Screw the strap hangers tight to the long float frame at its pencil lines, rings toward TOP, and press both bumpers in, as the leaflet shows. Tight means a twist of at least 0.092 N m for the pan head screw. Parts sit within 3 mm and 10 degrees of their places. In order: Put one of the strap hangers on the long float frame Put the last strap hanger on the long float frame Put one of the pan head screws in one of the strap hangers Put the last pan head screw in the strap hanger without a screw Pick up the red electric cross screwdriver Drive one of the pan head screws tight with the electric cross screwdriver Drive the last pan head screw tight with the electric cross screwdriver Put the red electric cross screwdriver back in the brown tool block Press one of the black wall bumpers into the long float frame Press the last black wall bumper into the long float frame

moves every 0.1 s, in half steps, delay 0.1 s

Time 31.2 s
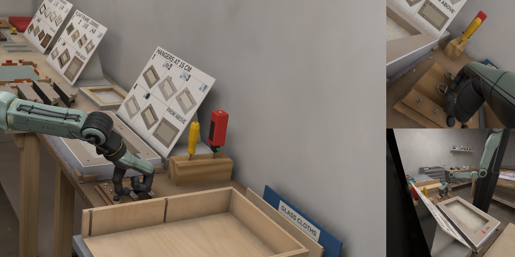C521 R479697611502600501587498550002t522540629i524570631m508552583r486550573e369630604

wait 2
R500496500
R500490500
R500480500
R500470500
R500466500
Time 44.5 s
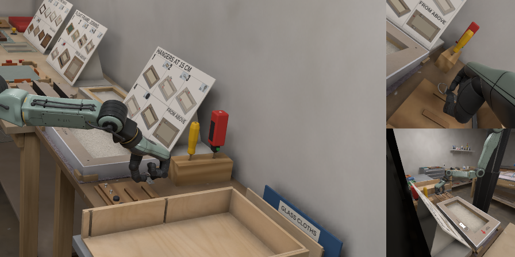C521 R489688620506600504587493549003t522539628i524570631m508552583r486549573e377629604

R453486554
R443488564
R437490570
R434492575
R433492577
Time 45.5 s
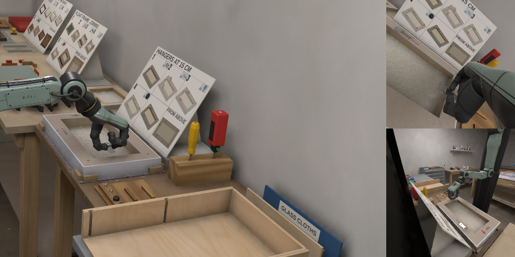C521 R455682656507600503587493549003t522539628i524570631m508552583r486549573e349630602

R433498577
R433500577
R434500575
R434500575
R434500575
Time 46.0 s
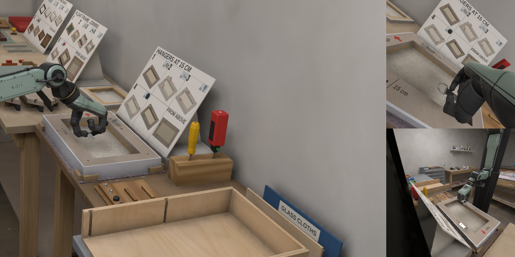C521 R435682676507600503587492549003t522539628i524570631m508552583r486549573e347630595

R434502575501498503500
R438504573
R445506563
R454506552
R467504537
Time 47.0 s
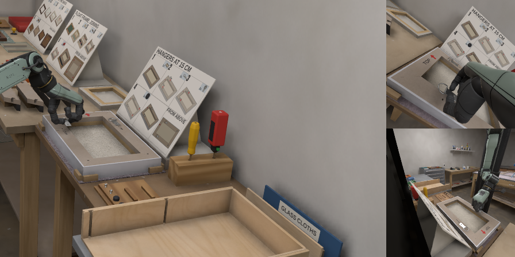C521 R414683700506600503586493550003t522539628i524570631m508552583r486549573e355631598

hold
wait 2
R489506507500498500500
R477514512
R477516512501498498500
R482514511
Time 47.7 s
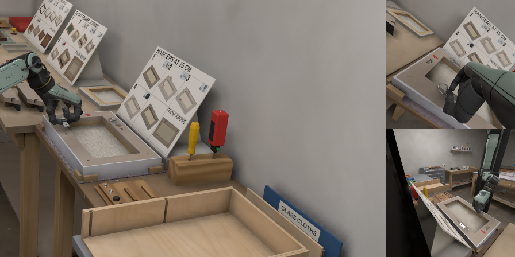C521 R411685701506600503586493551003t522539628i524570631m508552583r486549573e356631598

R490516506
R495514504t500501500
R499508502i500499500
Rt500499500i500501500
hold
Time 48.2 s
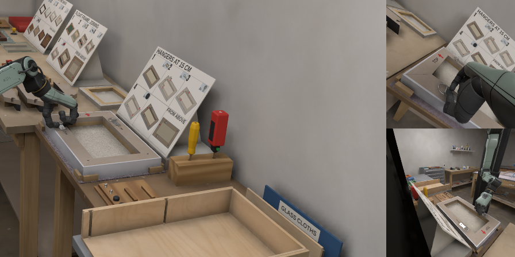C521 R409688703507600504585492551003t522539629i524570631m508552583r486549573e356631599

Rt500498500i500502500
Rt500498500
Rt500495500i499503500
Rt500495501i499504500
Rt500495501
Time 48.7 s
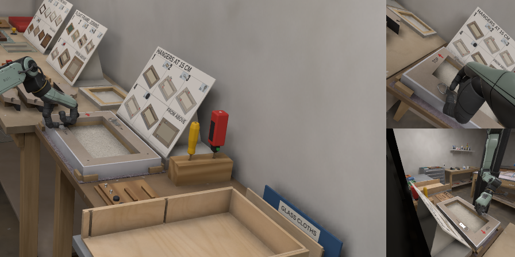C521 R409688703507600504585492551008t522536628i524573631m508552583r486549573e356631599

hold
hold
hold
R505488491
R514476480498500499500t500500501m500500507r500499506
R530474464t500503500i500500499
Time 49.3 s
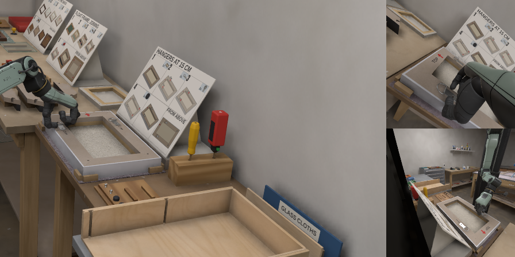C521 R409688702506600504585493551012t522533629i523575631m508552583r486549573e356631598

R547480446496500500500t500502499i500498499m500500504
R561486434494500499500t500501500i500500499m500501501r500500502
R569488427495502497500t500502500
R573492424495502497500t500503499i500498499r500500499
R574496423492502498500t500501500i500500501r501500500
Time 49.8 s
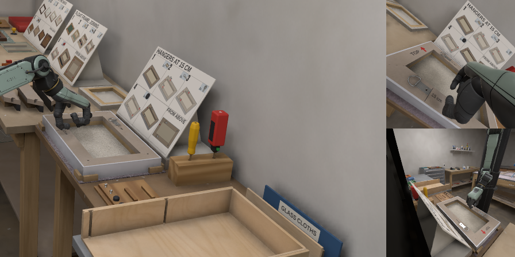C521 R423682687507600500586494551010t522535629i524575630m508553589r486548580e351630594

R574496423492502498500t500501500i500500501r501500500
R570496422493502496500t500503499i500497499m500500498r500500498
R569500420493502496500t500502500i500499500m500500501r499500500
R567502419493502496500i500498499m500499500
R564504417492502498500t500499501i500501501m500500501
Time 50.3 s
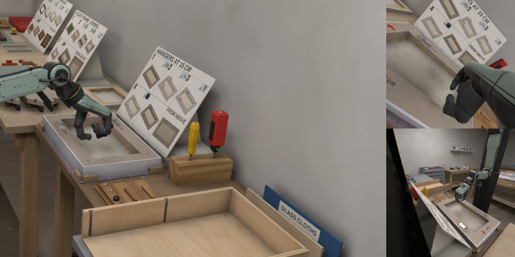C521 R446682663509599494586495551005t522539628i524573630m508553589r486548579e347630598

R560506412492502498500i500499500
R553508408493502496500t500501500i500501500
R545510406493502496500i500501500
R532512403492502498500
R518514404494502499500
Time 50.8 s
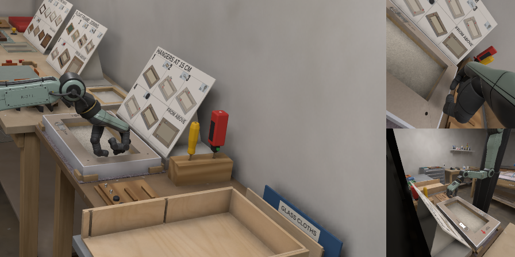C521 R461684638511599489587496550005t522539629i524574630m508553589r486548579e348630603

R501516413494502499500
R488516429494502499500
R484512452494500499500
R486508469
R491506483
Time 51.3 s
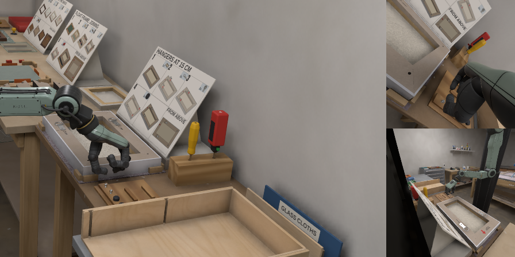C521 R461687620512598485587497550005t522539629i524574630m508553589r486548579e345630605

R497502494
hold
R500500500
hold
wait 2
R500512500500502500500
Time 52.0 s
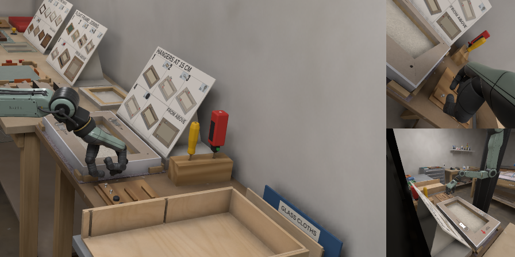C521 R460688617512598484587498550005t522539629i524574630m508553589r486548579e343630605

R500522500
R499526502
R500522500
R500518500
R500512500
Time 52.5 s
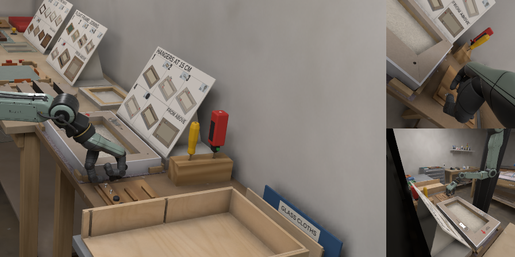C521 R460693617511598484587498549005t522539629i524574630m508553589r486548579e344630605

R500506500
R500502500
hold
Rt500501500i500499500
Rt500504500i500495500
Rt500504500
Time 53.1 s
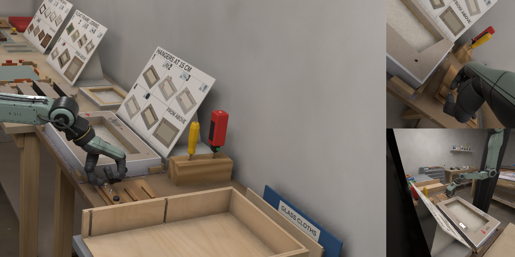C521 R460695617511598484587498549005t522539629i524574630m508553589r486548579e344630605

Rt500504500i501495500
Rt500503500i501495500
Rt500503500i501495500
Rt500503500i500495500
Rt500500499i500499499
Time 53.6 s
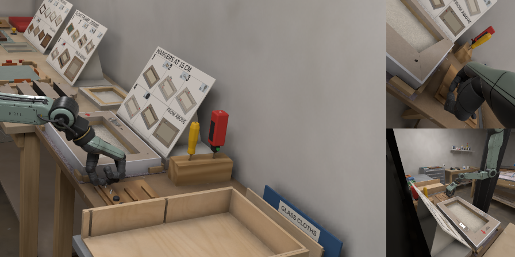C521 R460695617511598484587498549000t522544629i525566631m508553589r486548579e344630605

Rt500501498m500500497r500500498
Rm500500496r500500497
Rt500503499i500498499m500500496r500500497
Rr500501497
hold
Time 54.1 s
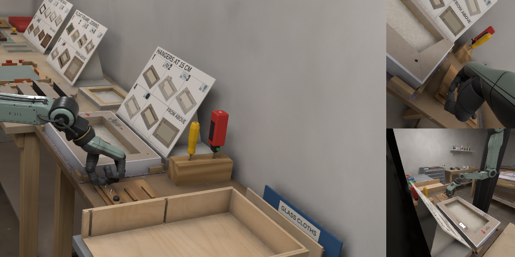C521 R460695617511598484587498549000t522544628i525566631m508553585r486548576e344630605

hold
hold
hold
R500498500
R500492500
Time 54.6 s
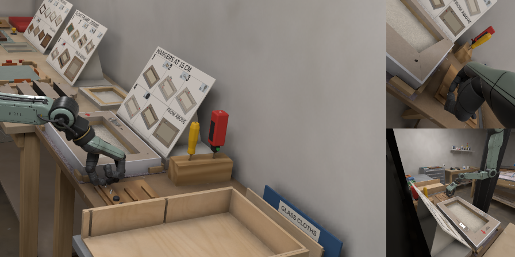C521 R460695617511598484587498549000t522544629i525566631m508553585r486549575e344630605

R500486500
R500480500
R500476500
R500476500
R500480500
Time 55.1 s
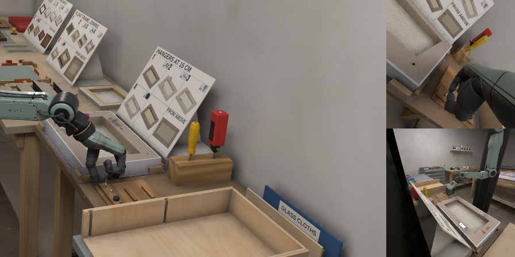C521 R460690617512598484587498549000t522544629i525566631m508553585r486549575e343630605

hold
R500498500
hold
hold
R499490513499498497500
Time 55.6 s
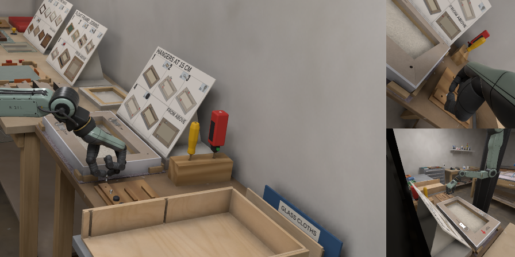C521 R460688617511598484587498549000t522544629i525566631m508553585r486549575e343630605

R498478529500494496500
R497472546501488494500
R495472562503486495500
R495474578504484493500
R495476589506480490500
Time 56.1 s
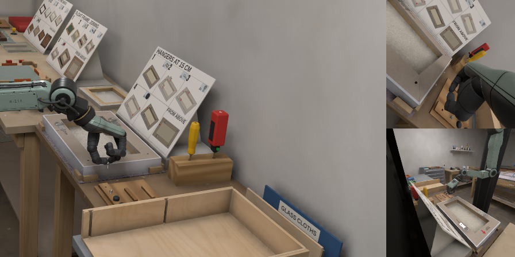C521 R459681629517597486582493556000t522544629i525566631m508553585r486549575e342629603

R494480596506480490500
R494484596508480491500
R495488596508478491500
R494492598509478492500
R496494599507480495500
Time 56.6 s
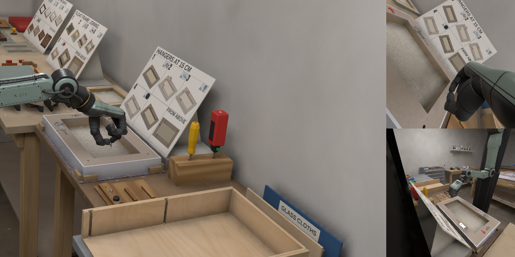C521 R457677656528596495569483571000t522544629i525566631m508553585r486549575e344630600

R497496597505480499500
R499498598504480500500
R498498600503478502500
R498500600501478505500
R498500600497480510500
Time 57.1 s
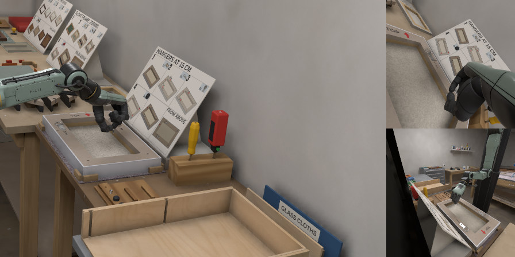C521 R455676683529596503554481582000t522544629i525566631m508553585r486549575e355631603

R500502601496480511500
R501504599494480510500
R500504597493480512500
R499504594493480512500
R501506583494482510500
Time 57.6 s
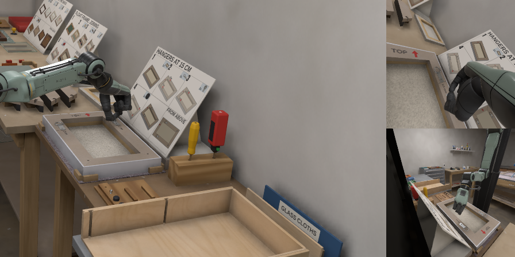C521 R453677713518598500538493592000t522544629i525566631m508553585r486549575e375628622

R501508567495486509500
R502510545497492505500
R505512524499496502500
R504508509
R501504503
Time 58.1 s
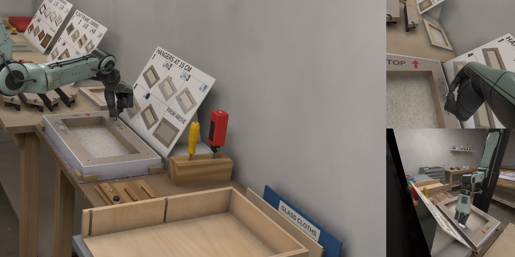C521 R453680724514599498531498595000t522544629i525566631m508553585r486549575e382624632

hold
R500500500
hold
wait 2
R502508501498500503500
R502516504495500504500
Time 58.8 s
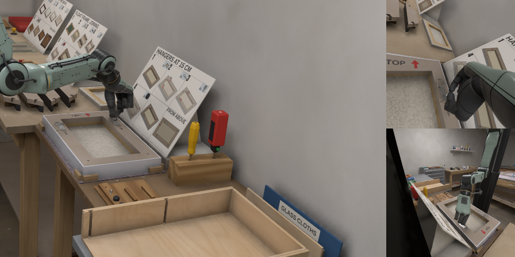C521 R453681724514599498531498595000t522544629i525566631m508553585r486549575e382624631

R504516505
R502514504
R502510501
R500506500
R500504500
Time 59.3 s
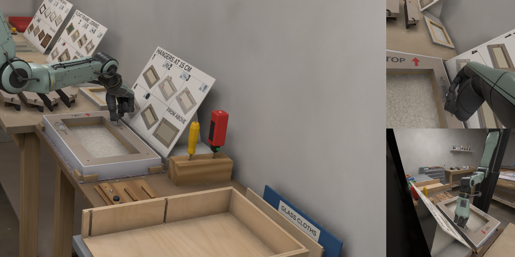C521 R454685725512599496531500595000t522544629i525566631m508553585r486549575e384623633

R500506500
hold
Rm500500499
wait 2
R500498500
R500496500
R500492500
